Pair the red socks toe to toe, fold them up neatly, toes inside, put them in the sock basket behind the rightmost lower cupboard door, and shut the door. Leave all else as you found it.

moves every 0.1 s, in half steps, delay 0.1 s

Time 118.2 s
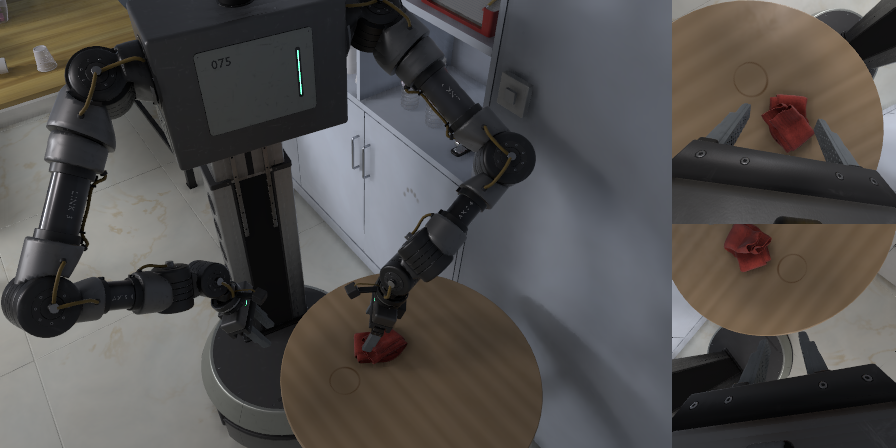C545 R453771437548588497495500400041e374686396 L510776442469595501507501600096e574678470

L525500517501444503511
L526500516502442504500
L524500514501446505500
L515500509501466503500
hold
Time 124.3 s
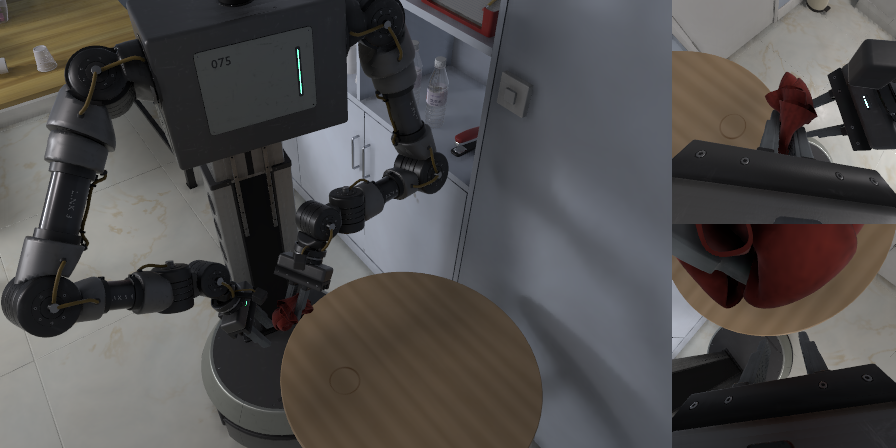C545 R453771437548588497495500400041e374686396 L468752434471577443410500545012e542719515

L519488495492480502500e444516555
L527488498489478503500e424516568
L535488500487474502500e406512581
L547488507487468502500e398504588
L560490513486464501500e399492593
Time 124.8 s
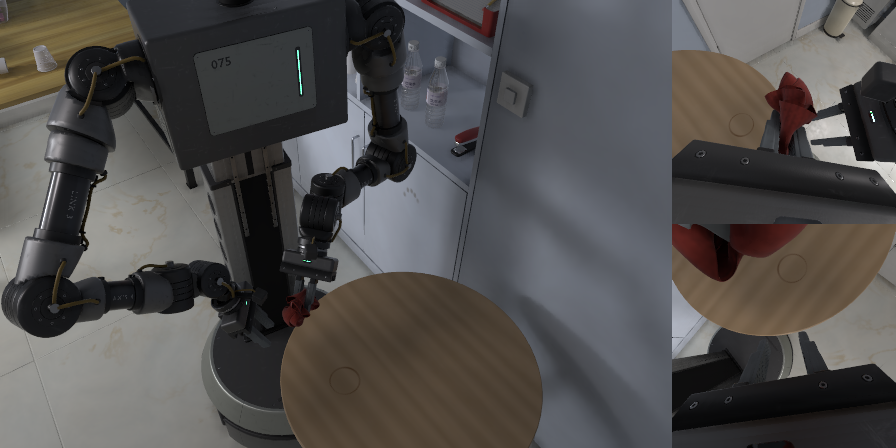C545 R453771437548588497495500400041e374686396 L474749434480571432404499527012e526723532

L579494524484460500500e412482596
L599496541482454499500e434472601
L617500561482448499500e460464604
L623504579481448496500e483458602
L622506592483450494500e497452598
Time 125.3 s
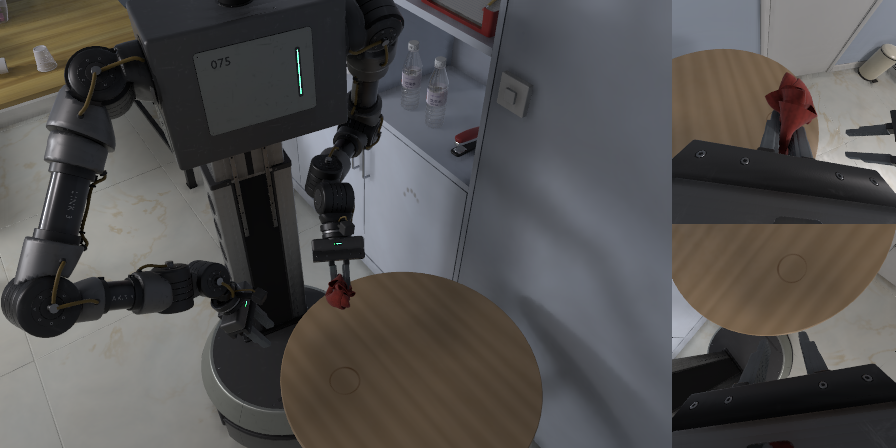C545 R453771437548588497495500400041e374686396 L498748444509561421401499488012e508718558

L611504598483454494500e502450590
L598502597485460493500e503450579
L585500591488466493500e502454569
L571498583491472495500e501458557
L558496575493476496500
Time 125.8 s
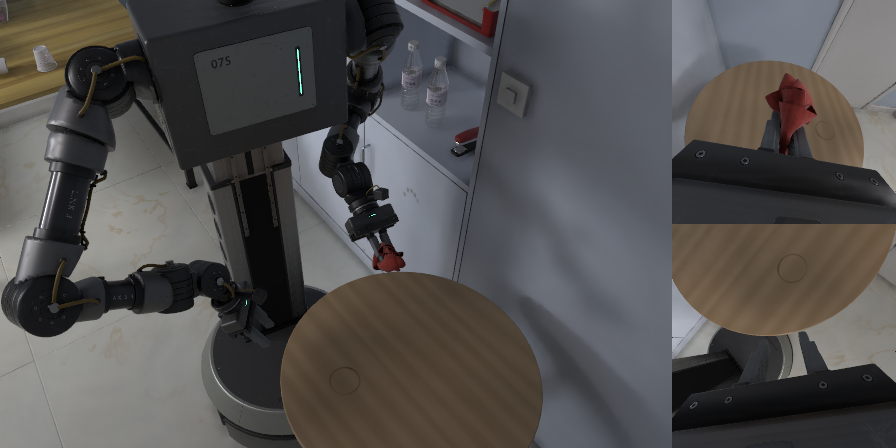C545 R453772437548588497495500400041e374686396 L525749469540550423412500453012e510705581

L546494563493480496500
L534494551496486495500
L525496536498490496500
L515498521498492499500
L507498511
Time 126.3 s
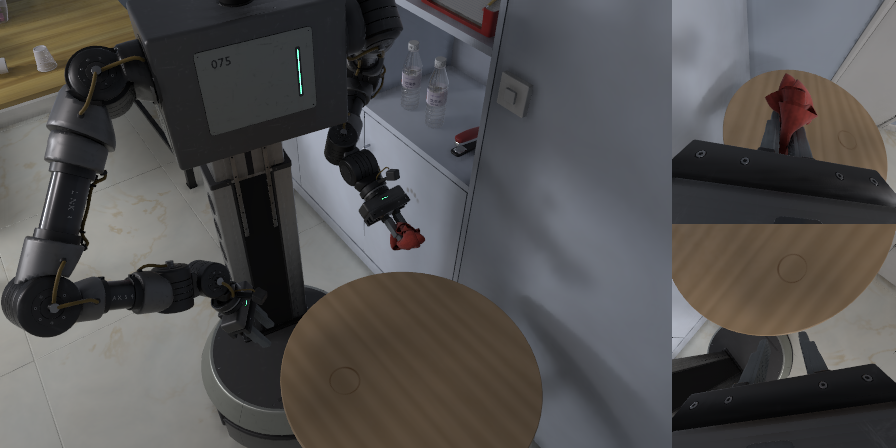C545 R453771437548588497495500400041e374686396 L535748483552546428419500442011e511696591

hold
L500500500
hold
R500500500500500500503
R525480501502498492500
R563450503502494480497
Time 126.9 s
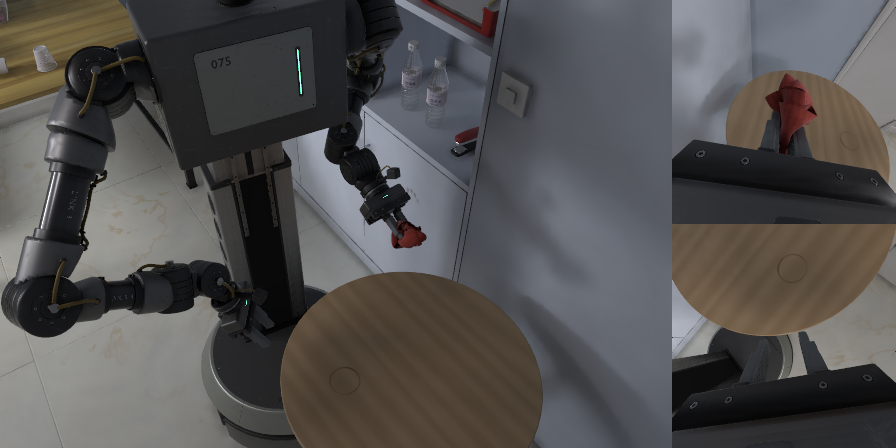C545 R454771437548588498495500400041e374686396 L535748484552546428419500441011e511696591

R588432504502492473500
R596426504503490472495e537490485
R596424504503490472500e541488483
R596424504501490471500e541492487
R593426505501490471500e540494492
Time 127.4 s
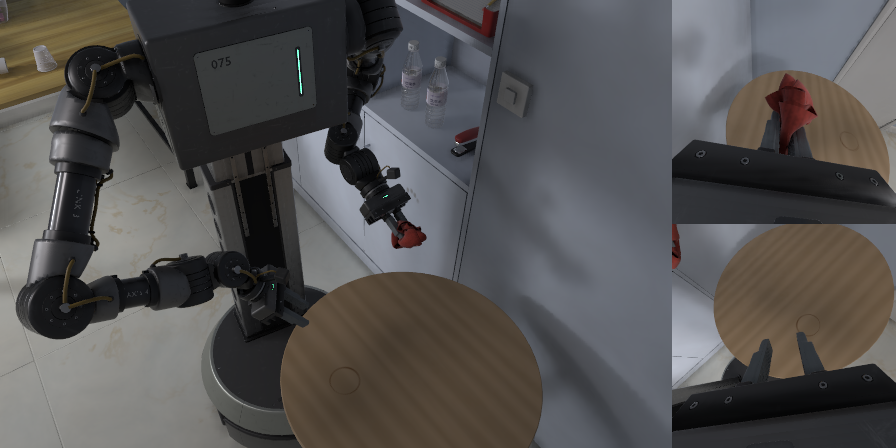C545 R480751438570571505505502400036e383684392 L535748484552546428419500441011e511696591

R593424505503490472497e542494493
R593424505503490472500e546494493
R592426507503492472500e548496494
R592424506503492472500e549496497
R591422504501490471500e552494499
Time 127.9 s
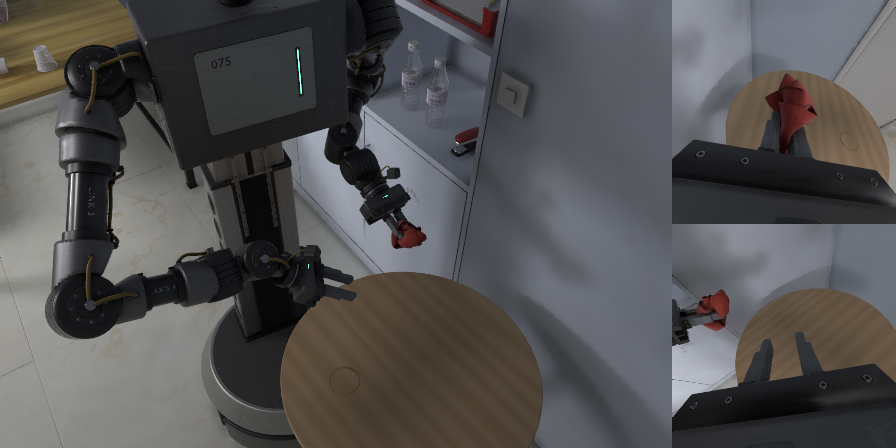C545 R503732439584553512513503401033e393682390 L535748484552546428419500441011e511696591

R593422505503490469500e554494500
R590424505504490470503
R565444504502494478500
R529472501501498491495
hold
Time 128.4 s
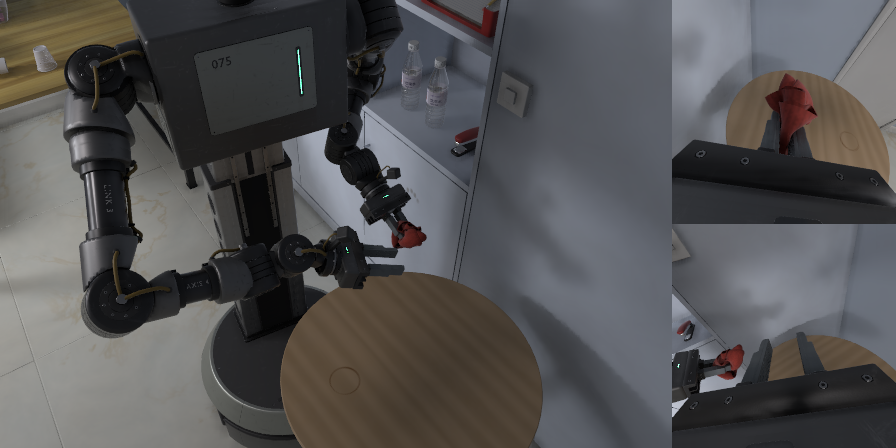C545 R524715440593532520521500402036e407681390 L535748484552546428419500441011e511696591

hold
hold
hold
hold
hold
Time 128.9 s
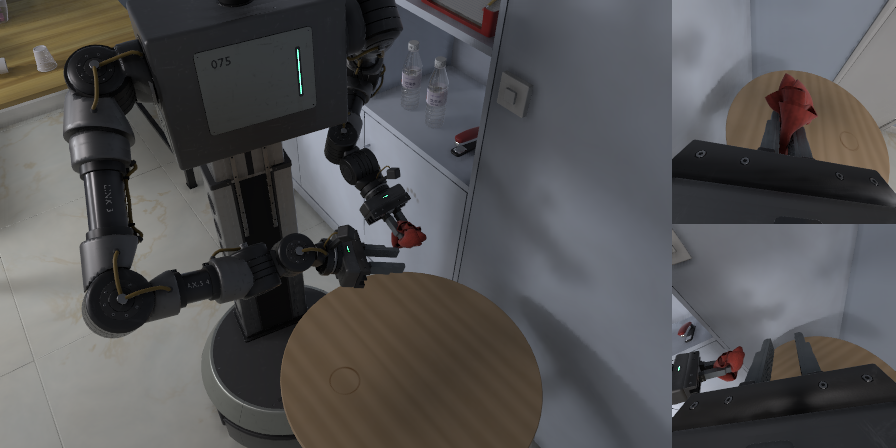C545 R524714440593532520521500402030e408681390 L535748484552546428419500441011e511696591

B499500501
B497500502
B495500503
B494500502
B493500502
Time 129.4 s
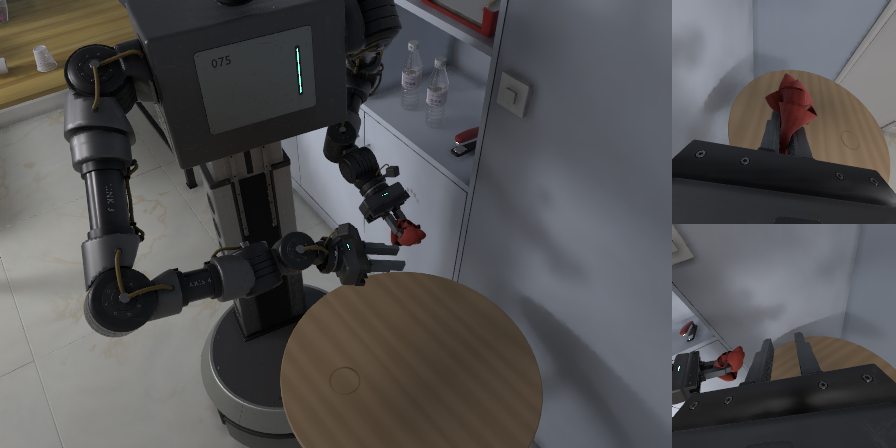C545 R524714442593532521522500402030e408681391 L535748486553546429420500440011e510696593

B491500503
B490500504
B490500504
B490500505
B490500506
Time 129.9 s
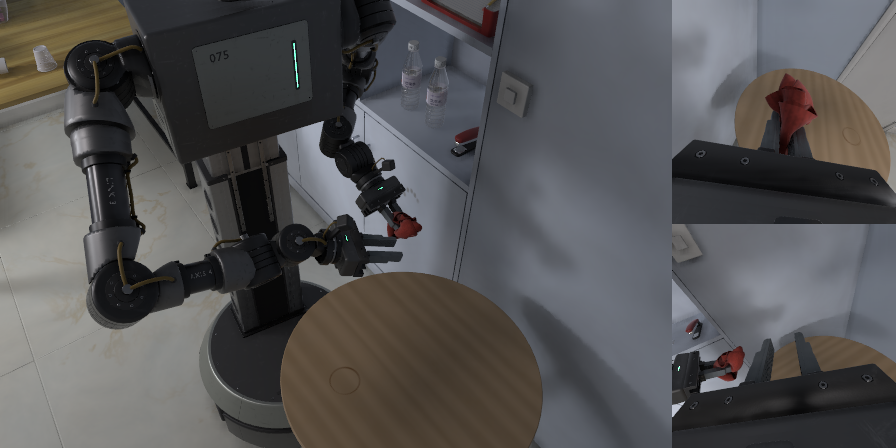C545 R523714448592532522523500403030e408681395 L533748492554546429421500439011e506696598

B490500505
B490500505
B491500505
B492500505
B493500505
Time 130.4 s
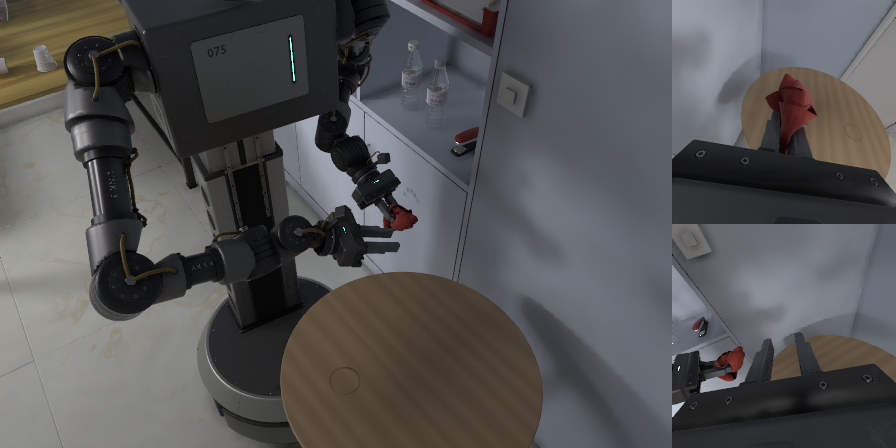C545 R522714454592532524525500403030e408681399 L531748499556546430422500438011e502696604

B494500505
B495500504
B496500503
hold
B497500503
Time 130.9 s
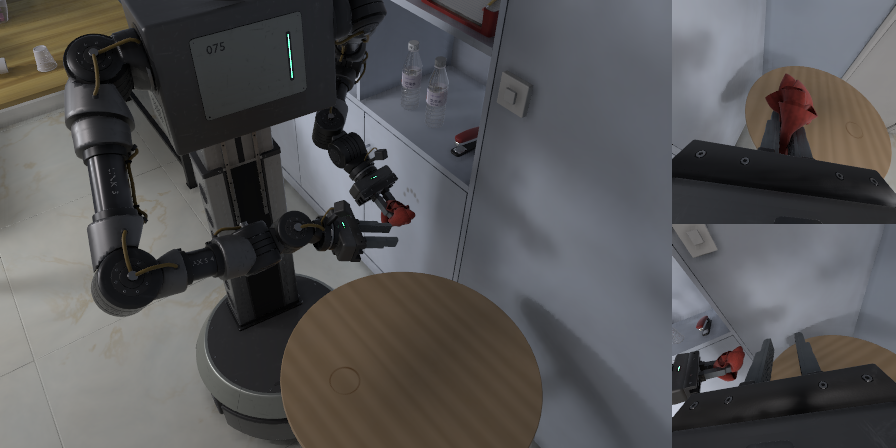C545 R522714457591532525526500404030e409681401 L530748502556546431423500437011e500696607

L501500498500498500500 B489500509
B477500515
B466500518
R496496509498500499500 B456500522
B448499528
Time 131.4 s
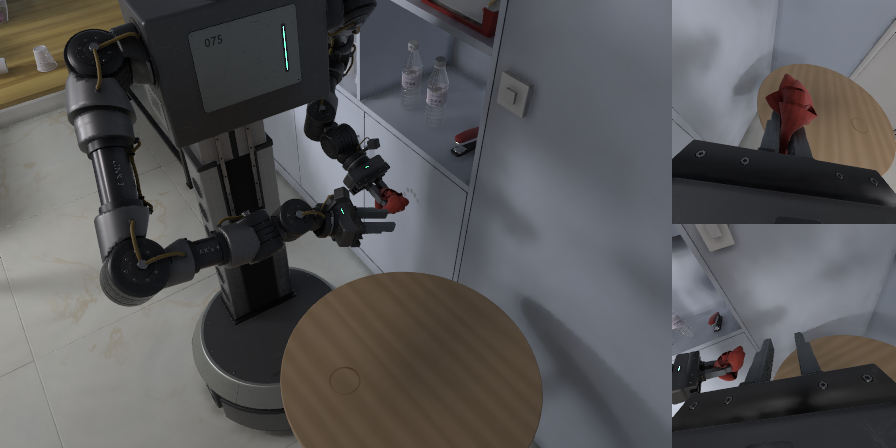C545 R520715471590532530532501405030e410681407 L526748516560546435427500432011e491696618

R499500502 B441499534
B436498537
L499498504 B435498539
B434498540
B436498538
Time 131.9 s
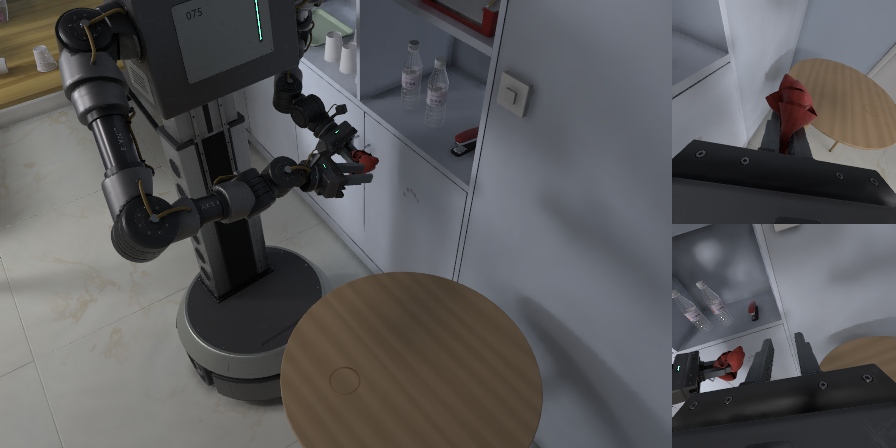C545 R508714515584532544546500411030e408681437 L506748561570545445438500422011e454696658

B439498537
B445499533
B453499528
B463499524
B473500517
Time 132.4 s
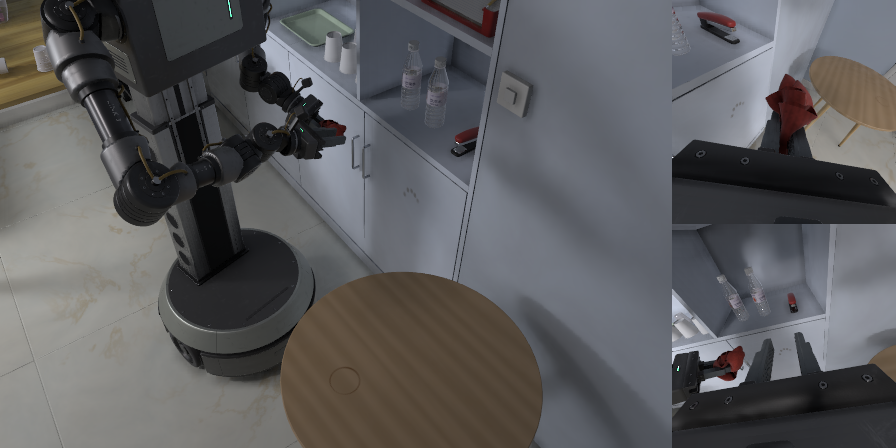C545 R494714545579531552555500417030e404681455 L488748591575545452447500415011e429696679

R504502495 L504502495 B484500509
B494500506
B498500515
B496500530
L500500503 B493500546
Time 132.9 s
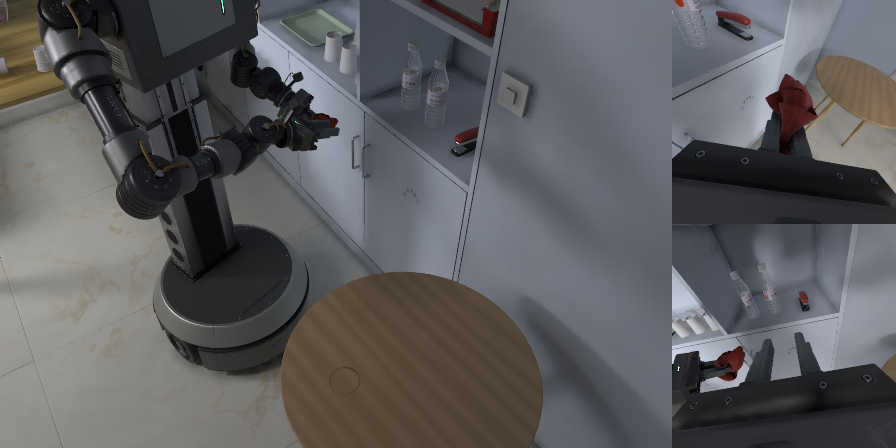C545 R492715553577531556559500419030e404681461 L484748598577546456451500413011e418696686

R498498508 B490500557
B489499566
B488499569
B488499570
L500500500 B489499565
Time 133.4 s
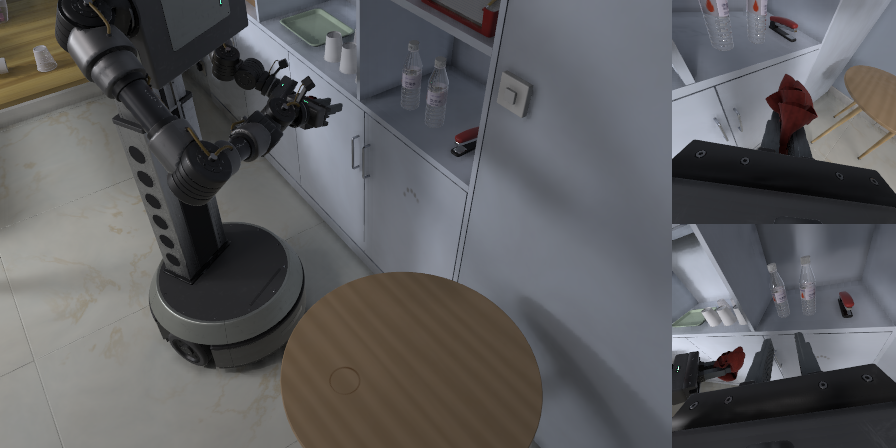C545 R492714581562532572576500435030e427681470 L474748623585546475472500404011e392696692

B490499556
B492500545
B495500530
R501500496 B498500515
L503500495
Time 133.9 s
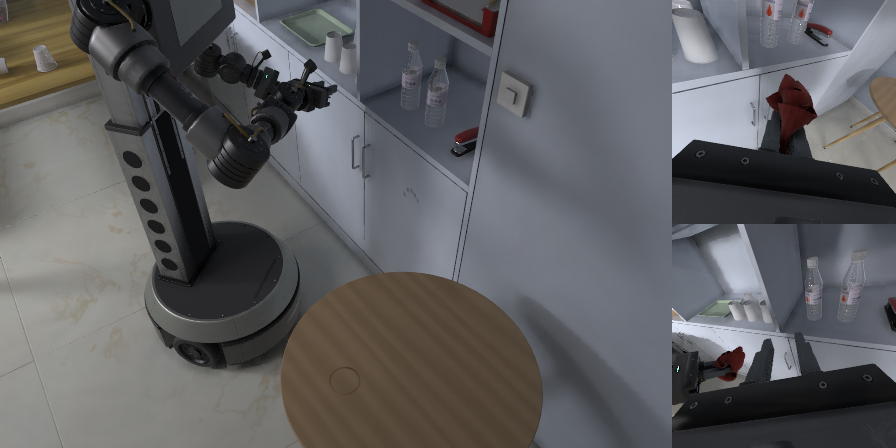C545 R488714601549532581586500449030e445681482 L463748639588545490488500401011e369696694

R501500496
hold
hold
hold
R500502500 L500502500
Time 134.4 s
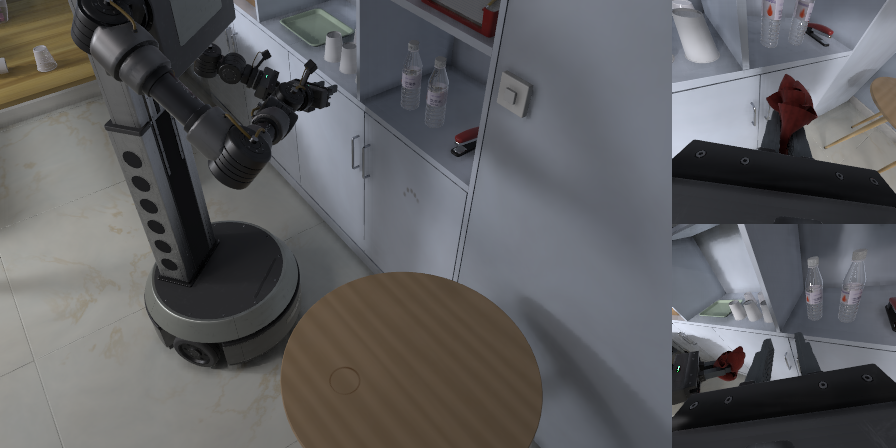C545 R488714601549532582586500449030e445681481 L463748639588546490489500401011e368696693

R500510500e500508500 L500508500e500508500
R500518500e500518500 L500516500e500518500
R500524500e500526500 L500524500e498526500
R500528500e500530498 L500530500e498532498
R500536500e500536500 L500538500e498538498
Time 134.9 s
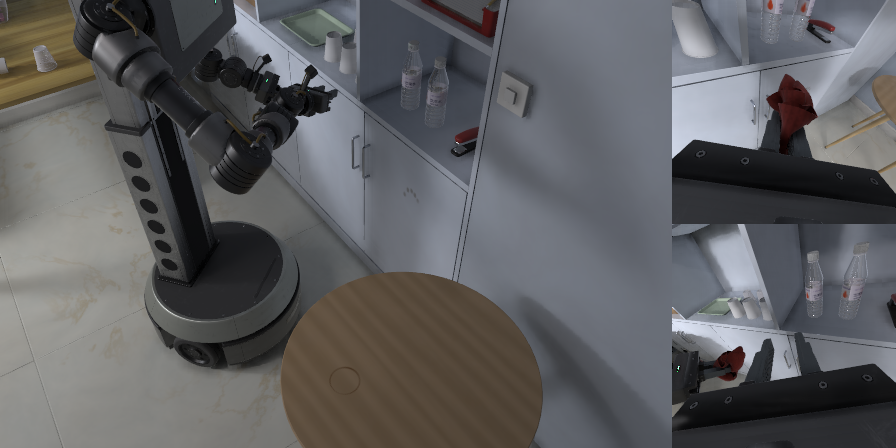C545 R488719601548532582586500449030e445684482 L463752638588546490489500401011e368700693

R500544500e498542500 L500544500e500542498
R500550500e496546501 L500550500e502544498
R500548500e498546500 L500548500e500542498
R500544500e498542500 L500544500e500542498
R500540500e500540500 L500540500e498540498
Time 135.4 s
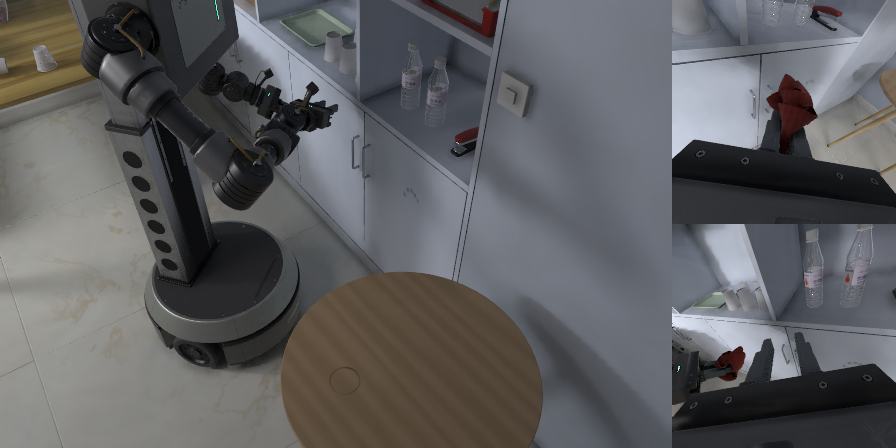C545 R489731601548531582586500449030e445696482 L463765638588545490489500401011e369711693

R500540500e500540500 L500540500e498540500
R500540500e500540500 L500540500e498540500
R500538500e500540500 L500538500e498540500
R500540500e500540500 L500538500e498540498
R500540498e500540500 L498540500e498540498
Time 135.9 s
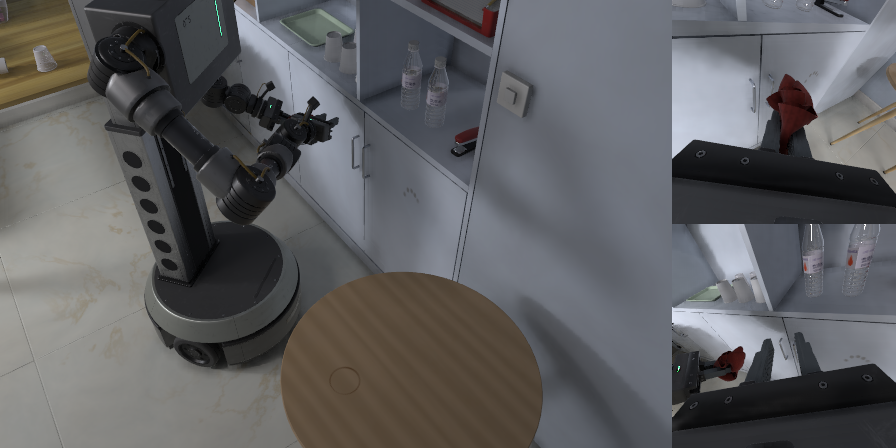C545 R489742601548531582586500449030e445707482 L463776638588545490489500401011e369722693

R500538500e500540500 L500540500e498540498
R500536500e502538500 L500538500e498540500
R500542500e500542500 L500542500e500542500
R500542500e500542500 L500542500e498542498
R500540500e500542500 L500540500e498540498
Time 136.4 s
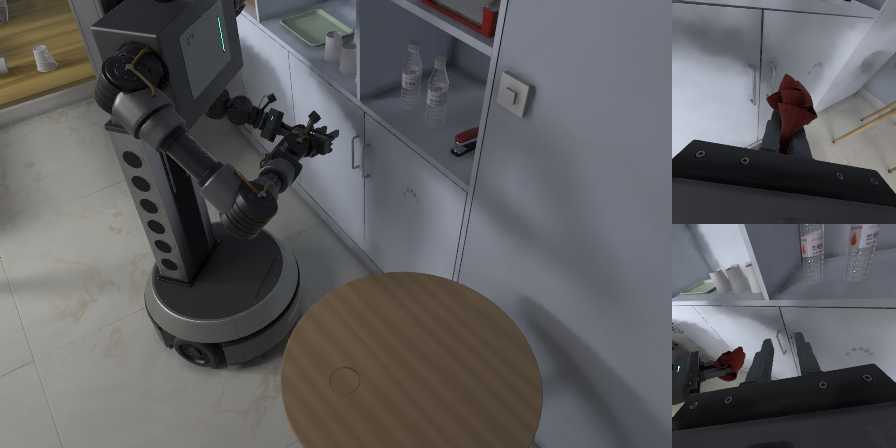C545 R489753600548532582586500449030e445718482 L463787638588546490489500401011e369733693

R500538500e500540500 L500538500e498540500
R500542500e500542500 L500542500e500540500
R500542500e500540500 L500542500e500540498
R498540500e500540500 L500540500e498540498
R500538500e502540500 L500536500e498540498
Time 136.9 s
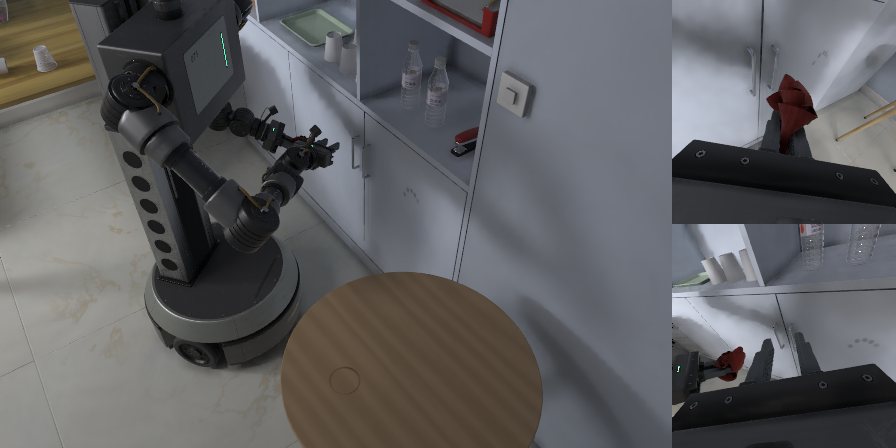C545 R489764600548531582586500449030e445729482 L463798638588546490489500401011e369744693

R500542500e500542500 L500540500e498542498
R500540500e500540500 L500542500e498540500
R500536500e500538500 L500538500e498538500
R500538500e500538500 L500538500e498538500
R500540500e500538500 L500538500e498538498
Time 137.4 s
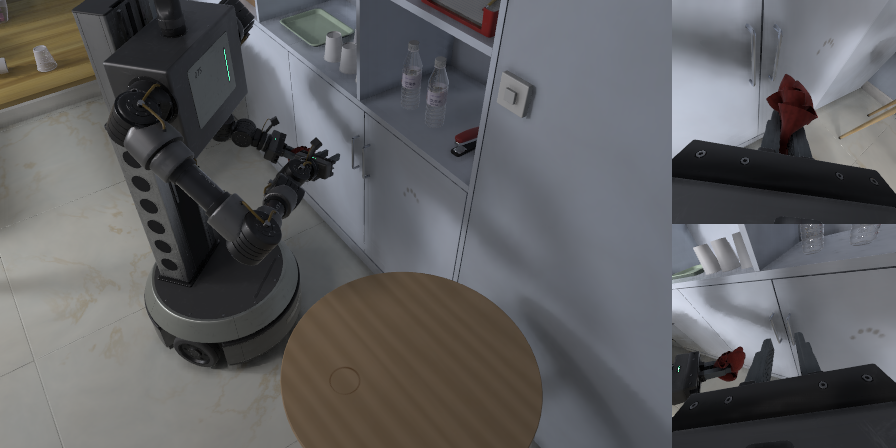C545 R489776600549532582586500449030e445742482 L463810638588546490489500401011e369757693

R500538500e500538500 L500538500e498538498
R500538500e500538500 L500538500e498538500
R500538498e500538500 L500538500e498538500
R500536500e502538500 L500536502e498538500
R500538500e500540500 L500538500e498540498
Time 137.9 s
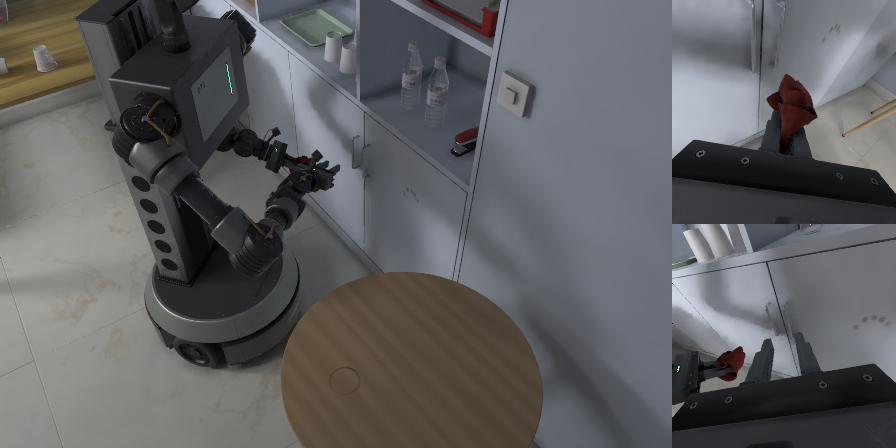C545 R489785600549532582586500449030e445750482 L463819638588545490489500401011e369765693

R500542500e500542500 L500542500e498540498
R500540500e500540500 L500540500e498540498
R500538500e502540500 L500538500e498540500
R500534500e502538500 L500536500e498540500
R500530500e504534497 L500530500e496538501
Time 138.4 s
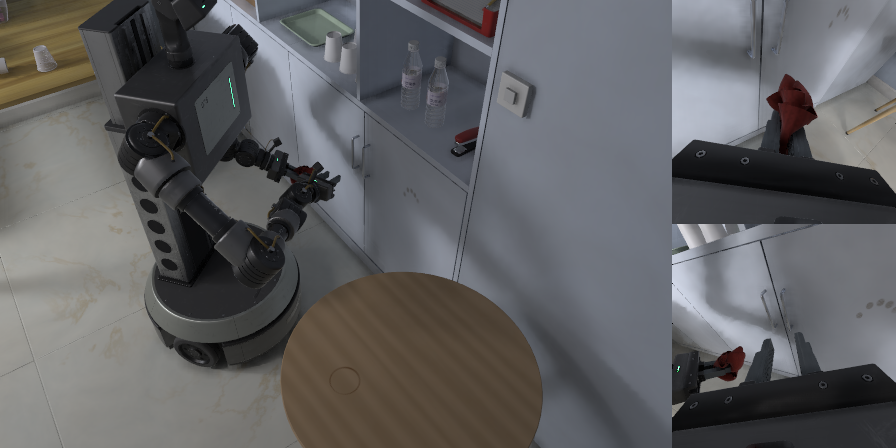C545 R489796600548532582586500449030e445761482 L463829638588546490489500401011e368776693

R500524500e504526499 L500522500e496530501
R500514500e502516500 L500514500e498518500
R500506500 L500508500e500508498
Le500502498
hold
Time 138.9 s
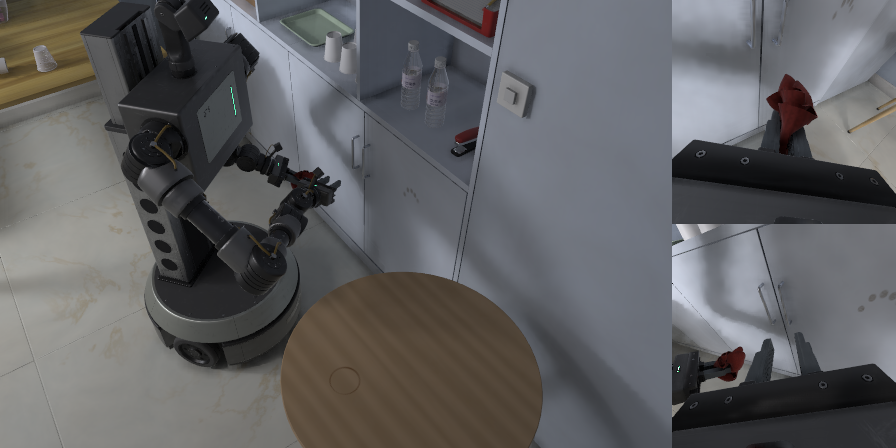C545 R489800600549531582586500449030e445766481 L463834638588546490489500401011e368782693

hold
R519514533
R538528566
R547532580e530518586
R547532578e528514586
R546530576e522512589
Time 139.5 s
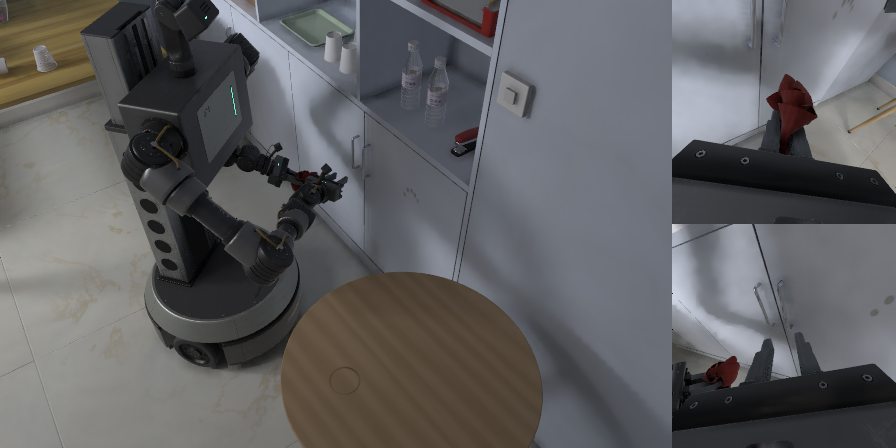C545 R495804612548531582586500449030e450769493 L463834638588546490489500401011e368782693

R546532576500502500500e517512592
R546530576
R544530577498502500500
R540526567
R534522556
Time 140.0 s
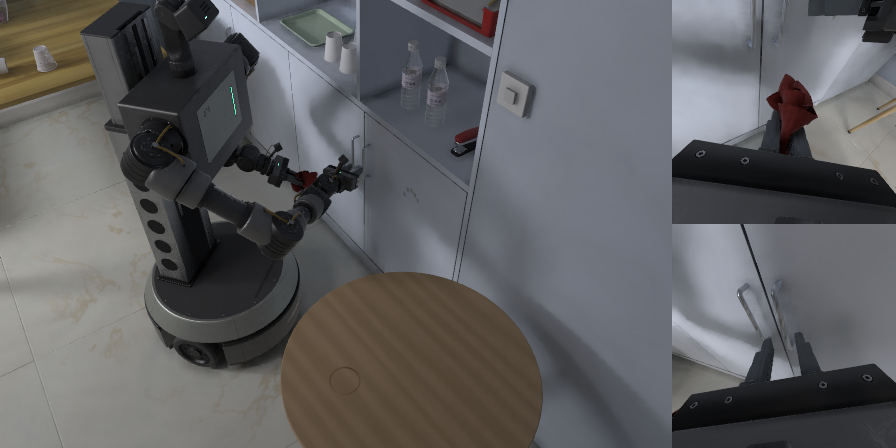C545 R508813632549531581586500448030e454773518 L463834638588546490489500401011e368782693

R526520546
R520516537500500500470
R512510520
R505506505
hold
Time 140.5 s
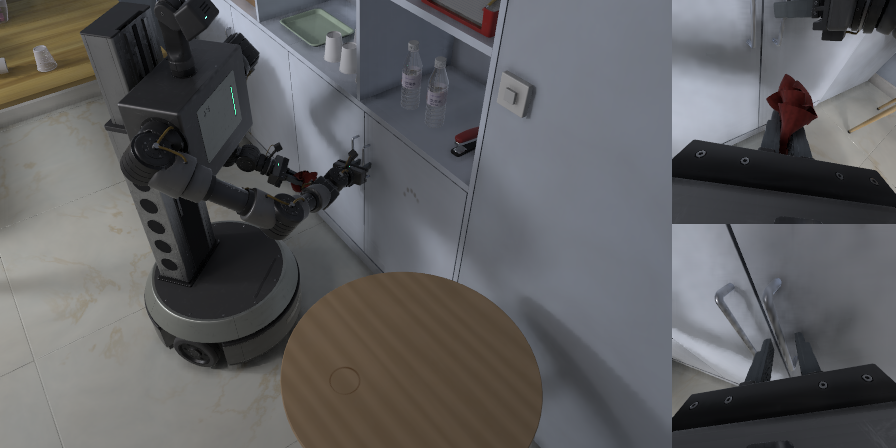C545 R515817643549531581586500448029e454773534 L463834638588546490489500401011e368782693

R500502500
hold
hold
R470502471e501504455
R439502443500498500500
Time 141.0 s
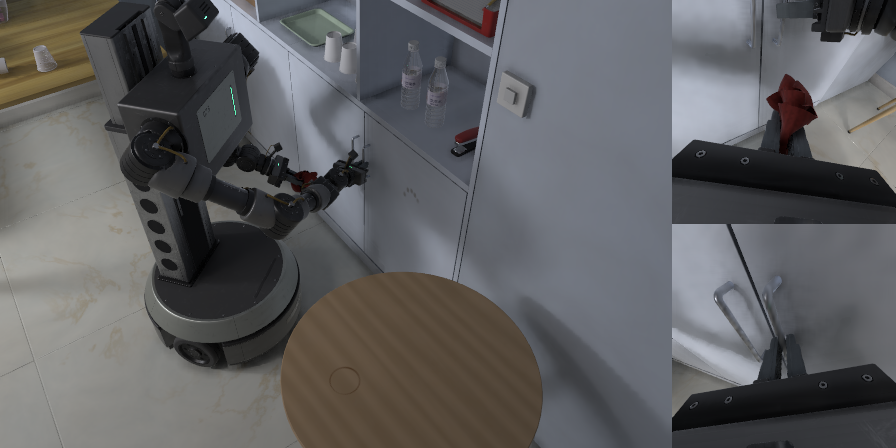C545 R514818643549532581586500448009e453773534 L463834638588546490489500401011e368782693

R426502425
R429502425500498500500
R435502423e479508406
R441502420498500500500
R442502416498498500500
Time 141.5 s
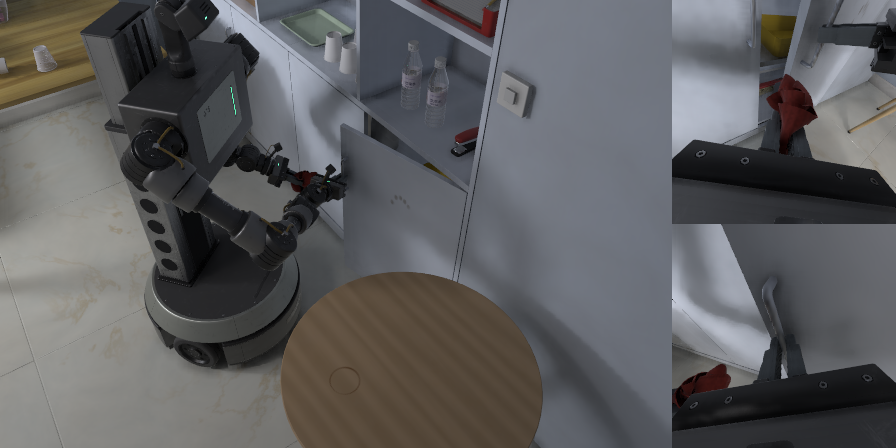C545 R495818624547531583587500450009e449777510 L463834638588545490489500401011e368782693

R445502413
R451502410500498500500e465494411
R455502409e466486413
R460502406e462482414
R464502405498500500500
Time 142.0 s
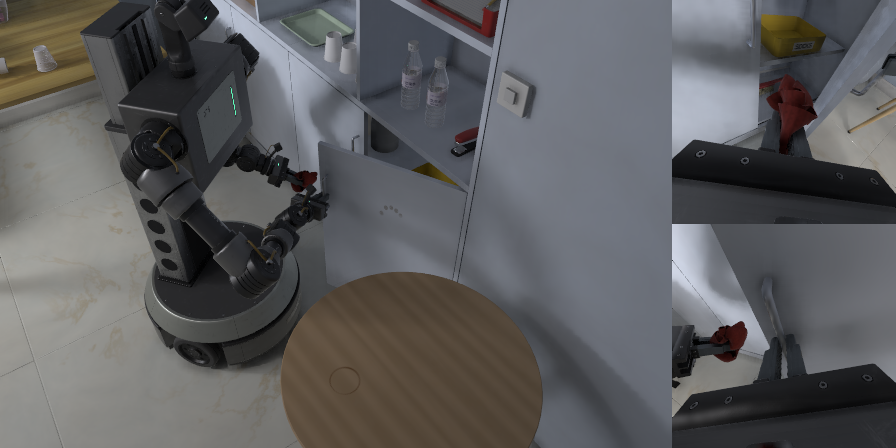C545 R479817599545531584588500453009e438775481 L463834638588546490489500401011e368782693

R468502402498498500500
R474502401
R478502400500500500500e454464424
R481502400500500500500
R487502398
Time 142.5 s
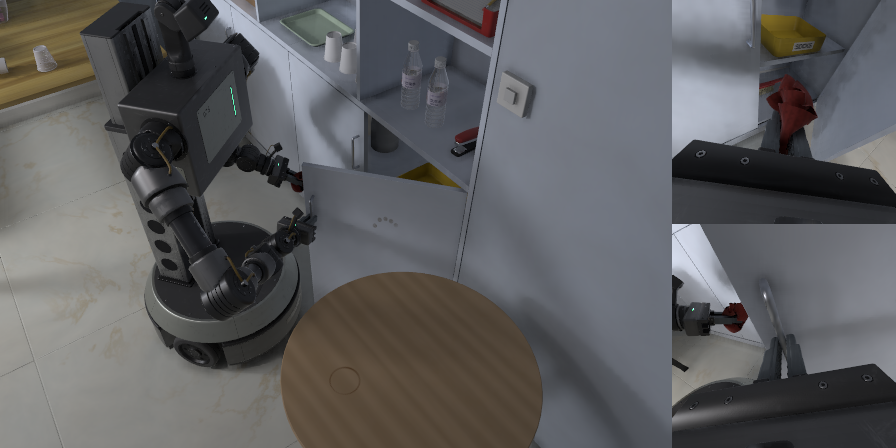C545 R471817575542531585590500455009e428768464 L463834638588545490489500401011e368782693

R491502398498500500500
R495502397498500500500e456450444
R499502404498500500500
R502502440
R502502479
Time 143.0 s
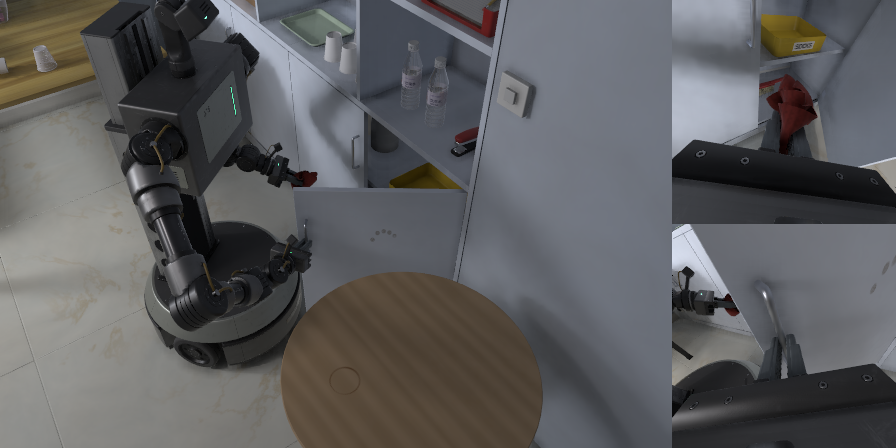C545 R468817550541531586590500457009e415756448 L463834638588546490489500401011e368782693

hold
hold
L547484490500496502500
L592468483500492502500
L612462479498490502500
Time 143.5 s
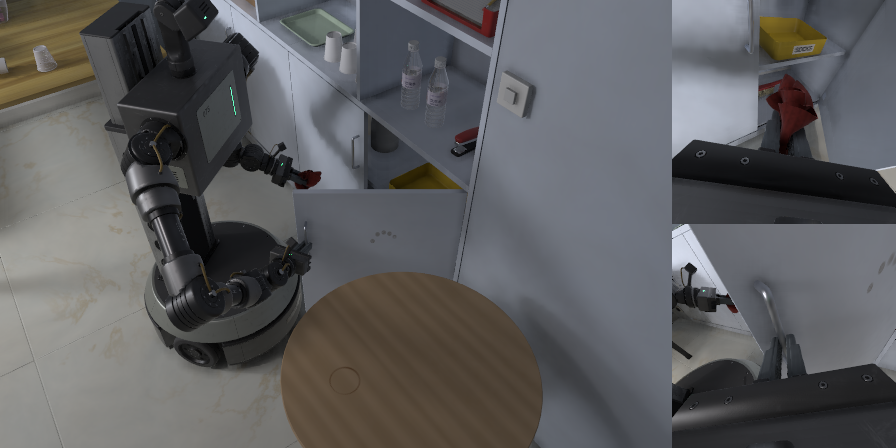C545 R468817549541531585590500457009e414756447 L470832637588546491490500400011e370784692

L612462477498492502500
L612462477501492504500
R502502500500500500500 L610462478501492504500
L612462477500490502500
L612464479500490502500
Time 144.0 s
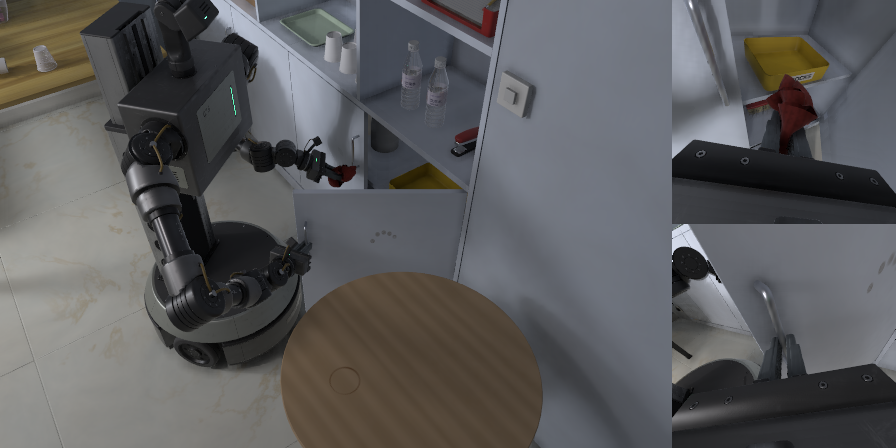C545 R468817549541532585590500457009e414756447 L500821630588548498497500400011e389802673

L607468486498492502500e610534430
L601472496498494502500
L596486509501496504500
L589500516499498506500
L585510517500500510500
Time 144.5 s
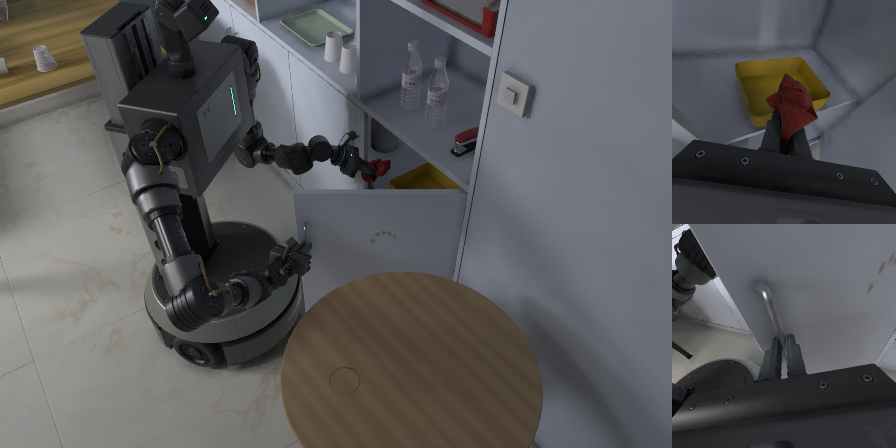C545 R468817549541532586590500457009e414756447 L528815629586550503503500400011e417810657

L584512511500500510500
L581512506498500511500
L582512504498500513500
L582514504498500513500
L580516504498500513500
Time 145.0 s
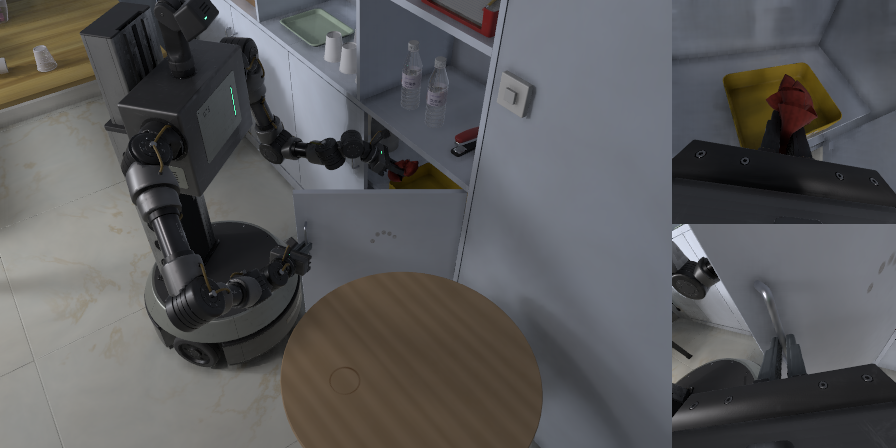C545 R468817549541532586590500457009e414756447 L551818631581559502503500400011e439808659

L572520504498500511500
L562526502500500510500
L547536501500500512500
L537546501498498513500
L527554501498498513500
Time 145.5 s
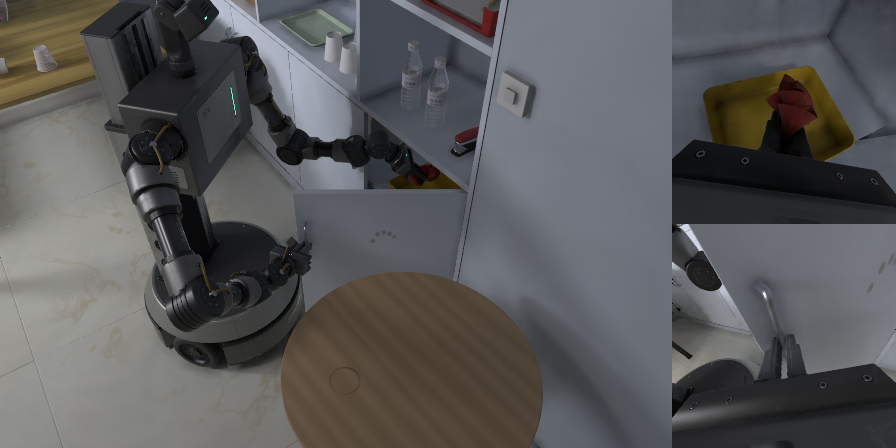C545 R468817549541532586590500457009e414756447 L568826631574568502503500400011e454804652

L518556500498500513500
L515558501498500513500
L513560502498500513500
L514560499501500514500
L512556500500500512500
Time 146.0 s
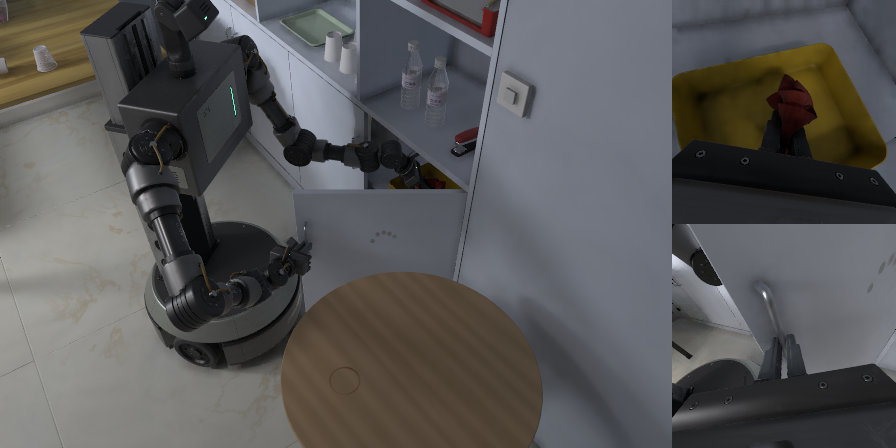C545 R468817549541532586590500457009e414756447 L573841631565576501503500400011e460801646

L506534501500498508500
hold
hold
L500500500
L502500500500500500540
L502498500500500500540
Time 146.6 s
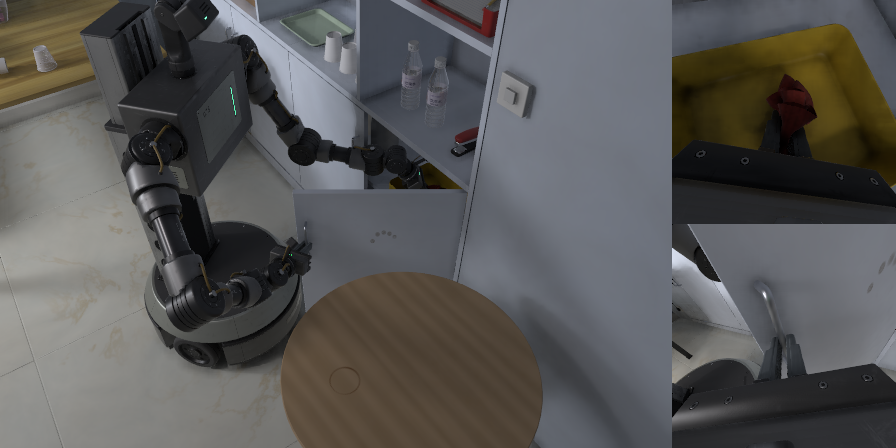C545 R468817549541532586590500457009e414756447 L574847631561579502503500400011e464799645

L500498500500500500540
L500498500500500500540
L500496500500500500540
L500496500500500500540
L498492500500500498534
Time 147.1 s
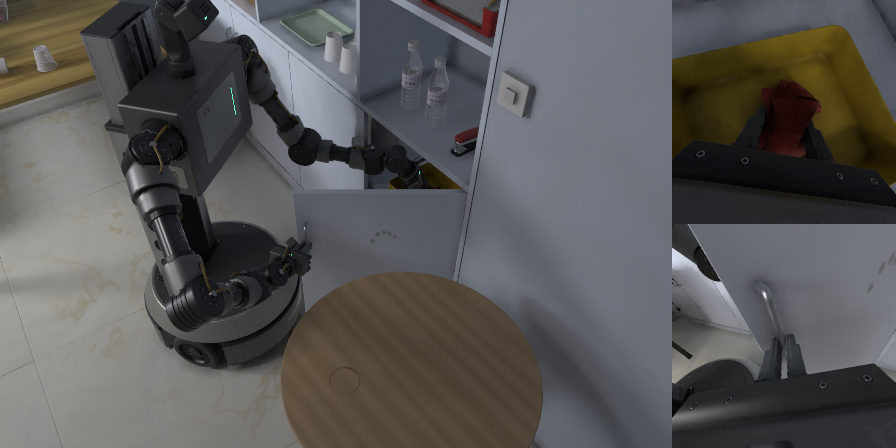C545 R468817549541532586590500457009e414756447 L574846631561579502503500400051e464799645

L492464500500500492500
L484434499501500485500
L480422500500500482500
L477422499500500482497
L467428499500500482500
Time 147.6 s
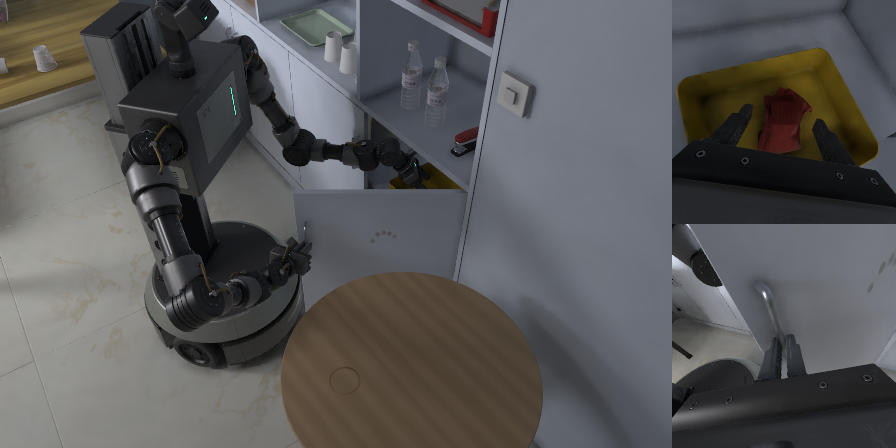C545 R468817549541531586590500457009e414756447 L571834631568573502502500400085e458802648

L453436499500500482477
L430452498501500484500
L409468496501500484475
L395478495503500483500
L389482496503498483475
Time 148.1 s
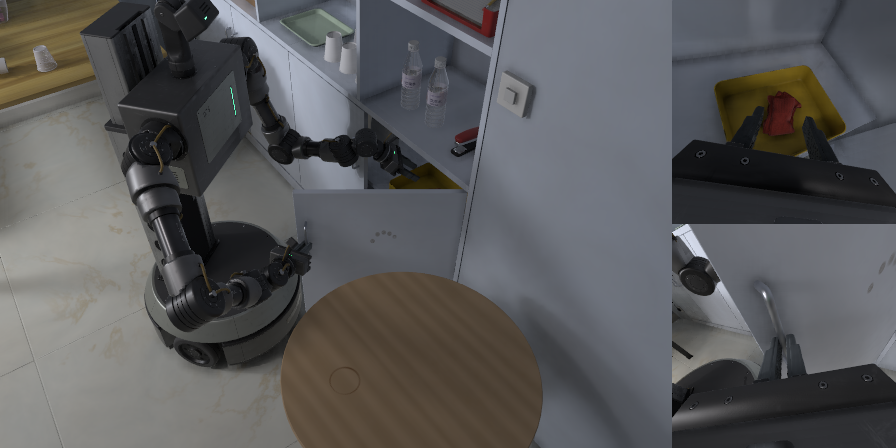C545 R468817549541531586590500457009e414756447 L552819631580560501502500400043e440807660

L385486495501498485500
L384488493501500485492
L384500493
L387516499501498496500
L388532513
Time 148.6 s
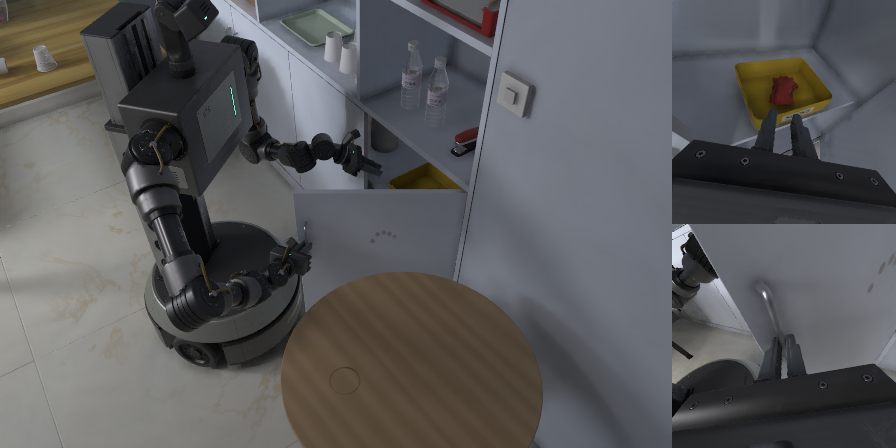C545 R468817549541531586590500457009e414756447 L524816630586551501502500400020e417809661

L387542525
L386546532e393458577
L386544533
L386546533
L384546534
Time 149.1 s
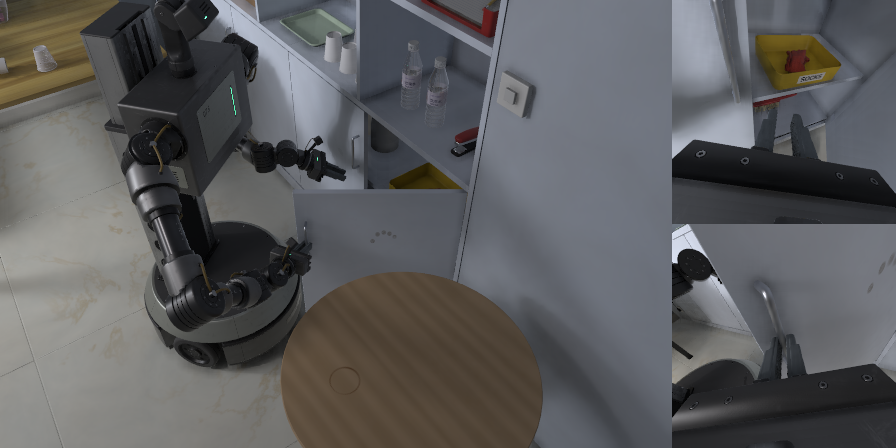C545 R468817549541531586590500457009e414756447 L494826636587550502503500400020e388801676

L387546535
L396542531
L435528520
L477510507
hold
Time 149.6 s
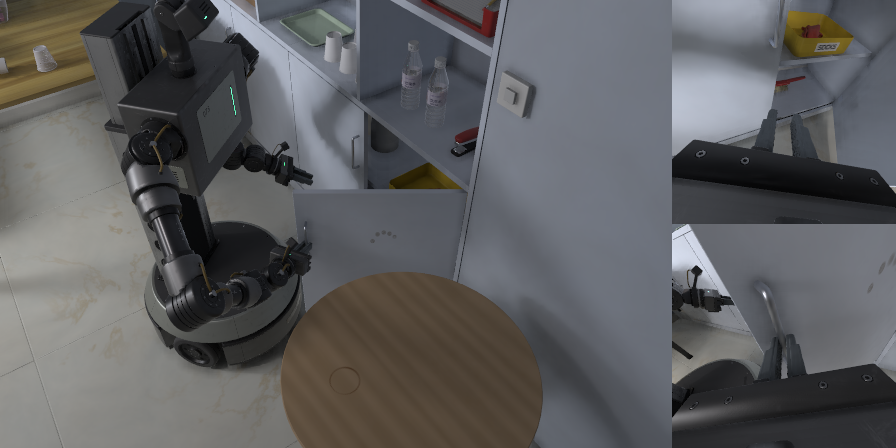C545 R468817549541531586590500457009e414756447 L467836645587550502503500400020e369785689

L502500500500500500500
hold
R501502506
R502502540
R504502579498502500500
